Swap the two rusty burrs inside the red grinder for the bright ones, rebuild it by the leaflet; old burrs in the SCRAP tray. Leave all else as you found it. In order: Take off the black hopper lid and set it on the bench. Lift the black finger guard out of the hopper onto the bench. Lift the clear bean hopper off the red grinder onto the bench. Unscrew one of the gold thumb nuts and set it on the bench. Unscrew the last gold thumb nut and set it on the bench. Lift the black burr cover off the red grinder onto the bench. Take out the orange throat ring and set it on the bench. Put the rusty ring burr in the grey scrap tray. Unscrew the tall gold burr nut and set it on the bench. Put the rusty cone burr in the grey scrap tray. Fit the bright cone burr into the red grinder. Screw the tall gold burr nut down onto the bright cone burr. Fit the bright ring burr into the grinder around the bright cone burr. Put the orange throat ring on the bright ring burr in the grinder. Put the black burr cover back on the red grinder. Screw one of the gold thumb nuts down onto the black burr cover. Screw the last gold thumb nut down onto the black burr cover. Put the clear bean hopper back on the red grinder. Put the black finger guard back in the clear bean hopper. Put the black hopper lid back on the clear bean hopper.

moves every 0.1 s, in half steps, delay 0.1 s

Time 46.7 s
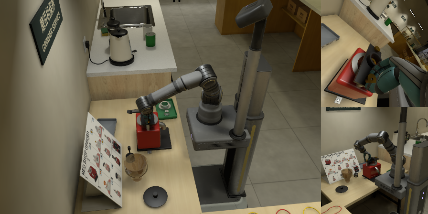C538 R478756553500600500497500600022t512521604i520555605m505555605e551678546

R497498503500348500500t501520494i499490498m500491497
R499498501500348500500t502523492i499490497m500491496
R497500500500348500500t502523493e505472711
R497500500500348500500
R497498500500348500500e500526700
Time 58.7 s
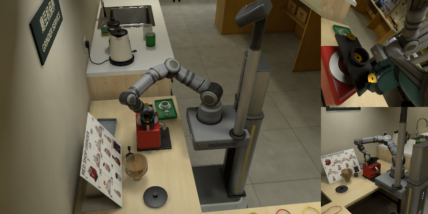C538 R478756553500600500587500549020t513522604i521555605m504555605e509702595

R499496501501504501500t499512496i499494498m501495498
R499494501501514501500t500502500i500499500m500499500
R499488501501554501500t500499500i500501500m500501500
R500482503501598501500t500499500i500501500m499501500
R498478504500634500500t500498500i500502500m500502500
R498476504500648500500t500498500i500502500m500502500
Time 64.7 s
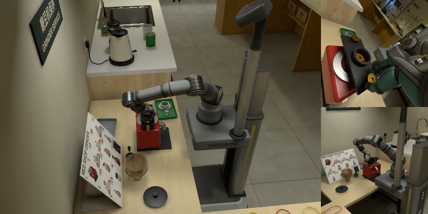C538 R478756553500600500567500574021t513522604i520555605m505555605e540688537

R499498501500344500500t501518494i499491497m500492497e598424556
R497498503501346499500t501519494i498490497m500491497
R497498503503346500500t502522493m500490497e572418621
R497498503501346501500e546424670
R497500503500344500500
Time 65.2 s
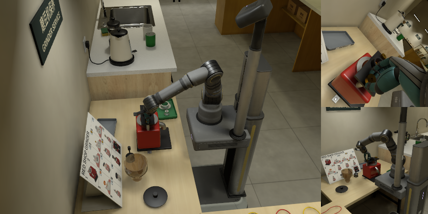C538 R478755553500600500464500593020t513522605i520554605m504555605e558672555

R497502503499344499500t501523492e484472756
R497502500499344499500
R497500500499346501500
R497498500499346501500
R497498503499350501500
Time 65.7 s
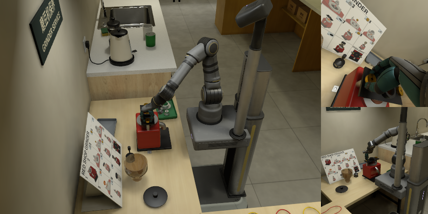C538 R478756553501600500400501509020t513522604i519555605m504555605e555674605

R497498503499352501500
R496498504499352501500
R496500501499348501500
R496500501500344500500t501521493m501491496
R496500501500342500500e385654509
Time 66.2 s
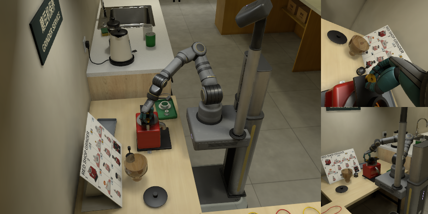C538 R478755553500600501444501417020t513522604i520555605m504555605e541708634

R499500501499342499500
R499500501499344499500
R499500501500344497500e386544415
R499500501501344499500
R500500503501344499500t499521493e412480393
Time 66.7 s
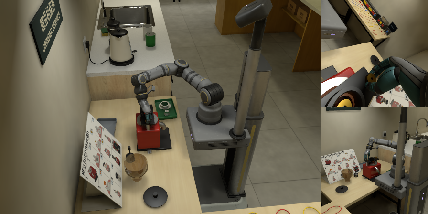C538 R478756553500600500549500413020t514522604i520555605m506555605e518725623

R500500503501344499500e435434389
R499500501501344501500e457400387
R497498503501346501500e479392389
R497496503500360500500e496402402
R497496503501382499500e509418421
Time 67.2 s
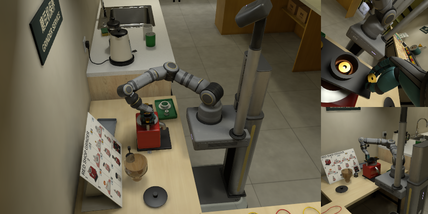C538 R478756553499600499600501505020t513522604i520555605m506555605e508708601

R497494503503420500500
R498492504e511462471
R500480503e513468482
R500464503e521458481
R500442500499508501500e528448477
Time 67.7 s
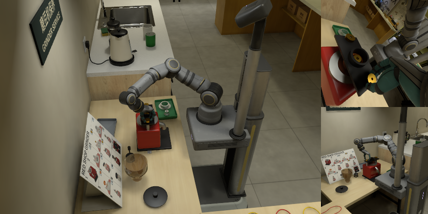C538 R478755553500600500588500548020t511523604i520555605m506556605e511699594

R500426497498520504500e536440472
R502428493498548507500e537444482
R505438487497576511500t504521493i499490497m499489496
R506460480498600515500
R506480478498612518500
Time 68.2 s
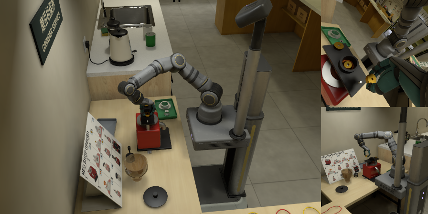C538 R479742552495600499597505522020t510523604i520555605m505556605e518688591

R507498475502616517500
R507510475502616517500
R504518475507616516500
R504524475508616514500
R504528475512616513500
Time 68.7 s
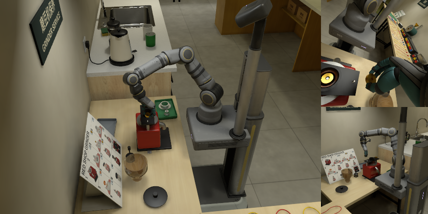C538 R479742547486598510581518444020t511523604i521555605m505556605e531679593

R504532475512616510500
R502534473514616509500t504521493
R501536475514616506500
R501534475514616503500
R499534476513616499500
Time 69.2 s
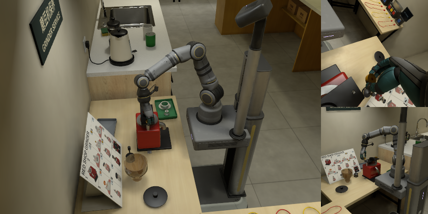C538 R480749542496596529513530405020t512523604i521555605m505555605e542672585

R499534476510618499500
R498536477507618499500
R499536476504618499500
R501536477500618500500
R502536479496618504500
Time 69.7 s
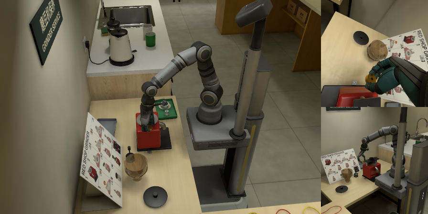C538 R481757537523593528440536429020t512523604i521555605m505555605e546670579

R504536480494618511500
R505538482492608521500
R506540480493596531500
R508550482494584538500
R509576483497574538500
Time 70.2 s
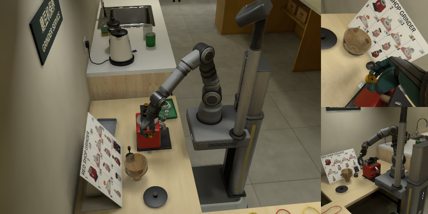C538 R482765532524597504403524491020t512523604i521555605m505555605e549669573

R508602485501564537500
R503626486502548531500
R500638489502534523500
R500640494501520516500
R499632499501512510500t504521493i498489497
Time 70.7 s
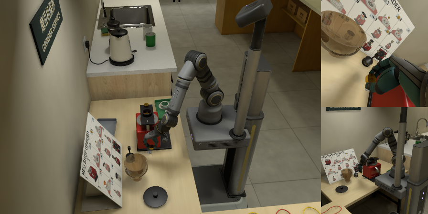C538 R483788529503600500404503528020t512523604i521555605m505555605e532679561

R499610501e430572454
R499582501500504503500
R500548503
R500522503
hold
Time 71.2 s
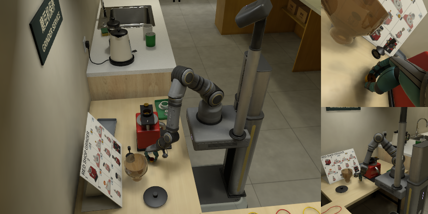C538 R483807528500600500405500532020t514522604i521555606m505555605e522689554

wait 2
Rt501512497i499494498m500495498
R499500501t500501500i500499500m500499500
Rt500499500i500501500m500501500
Rt500499500i500502500m500502500
Rt500499500i500502500m500502500
Rt500498500i500503500m500503500
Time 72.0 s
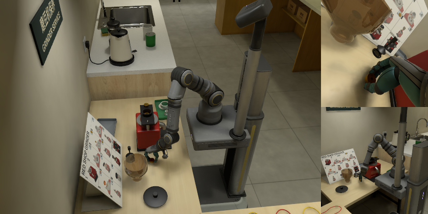C538 R483807529500600500405500532025t514520605i521557606m505557605e522690554

R500498500t500492500i500508500m500508500
Rt499492500i499509500m500509500
hold
hold
hold
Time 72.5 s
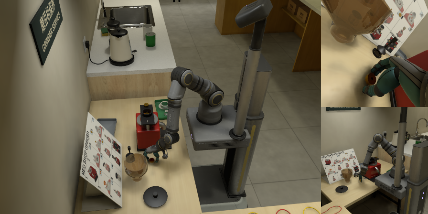C538 R483807528500600500405500532042t513512605i520567606m505566605e522690554

R500480503
R500458503
R500432503
R500414503
R499392501
R500372500
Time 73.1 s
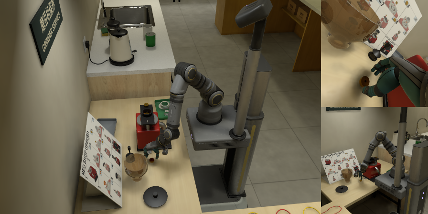C538 R483796529500600500405500532043t513512605i520567606m505566605e530681560

R500358500
R501352501
R500352503
R498352507500506500500
R496362523501532499500
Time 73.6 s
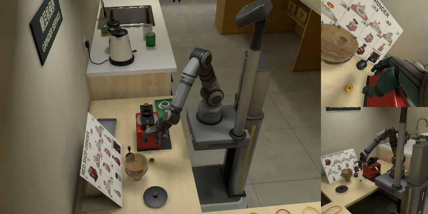C538 R483767529499600500405499532043t513512605i520567606m505566605e551670570

R493378542500560497500
R492410559500588497500
R490442572499604499500
R490470577500614500500
R487488580501618499500
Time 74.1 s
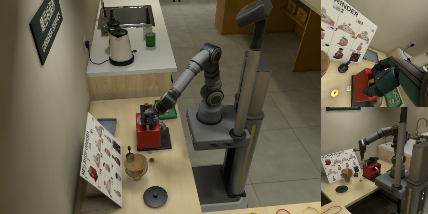C538 R482746538500600499432501573043t513512605i520567606m505566605e553669571

R487494580501618499500
R487498580501616499500
R489498582503616500500
R489498582503614500500
R490498580501614499500
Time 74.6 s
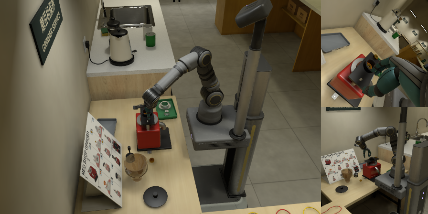C538 R480745554500600499509501600043t513512605i520567606m505566605e540673570

R489498579500614500500
R489498579500616500500
R489498579500616500500e451524532
R490498580500616500500
R490500580501612499500e462522530
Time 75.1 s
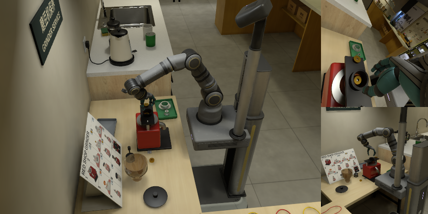C538 R478744570500600500579500561043t513512605i520567606m505566605e530678575

R492504573500604497500e469522496
R491508566500596497500e470524465
R492510553500580500500e472526449
R491514544501564501500e473526454
R493514531500542503500e481522468
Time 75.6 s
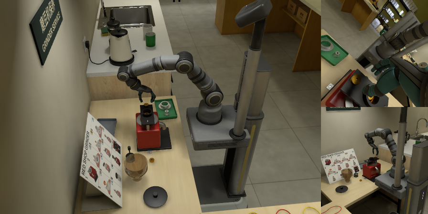C538 R476746584501600500600499495043t513512605i520567606m505566605e524683570

R496510520501524501500e489514483
hold
hold
hold
hold
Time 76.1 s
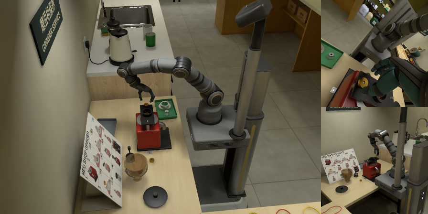C538 R475747587500600500598500481043t513512605i520567606m505566605e522684568

hold
hold
R501500499
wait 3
R499502501t500502500i500499500m500499500
R497518503t500506500i500495500m500495500
R496536504
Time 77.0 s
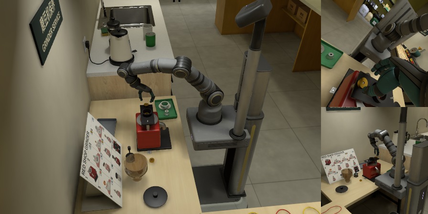C538 R476748587500600500598500481041t513513605i520566606m505566605e522684568

R497548503t499505500i500494500m500495500
R497548503499500501500t499505500i500494500m500495500
R499532501t500505500i500494500m500495500
R499516501t500505500i500494500m500495500
Rt500505500i500494500m500495500
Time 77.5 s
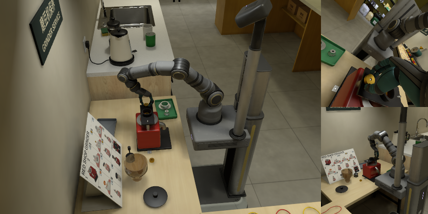C538 R475756587500600500598500481025t513520605i520557606m505558605e520686567

Rt500502499i500498499m500499499
Rt501509497i499495498m500497498
Rt502517495i499491497m500493497
Rt502522492i498488496m500490496
R500500500t502521493
R500500500500494500500
R500500500500482500500
R500500500500468500500
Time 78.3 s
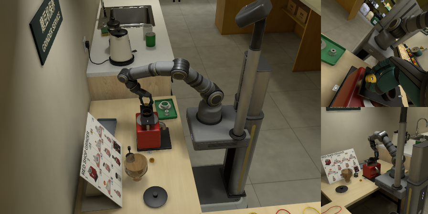C538 R475756587500600500598500482020t513523604i520555605m505556604e520686567

R500500500500456500500
R500500500500446500500
R499500501500436500500
R500500503500424500500
R500500503501408501500
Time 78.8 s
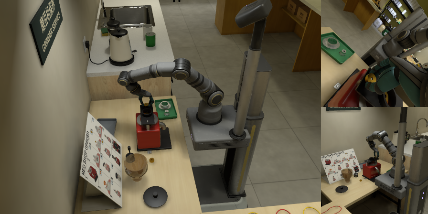C538 R475756587500600499599500517020t513523604i520555605m505556604e523685564

R500498503501388501500
R500498503500370500500
R499498501500358500500
R499498501501350499500
R497498503500348500500
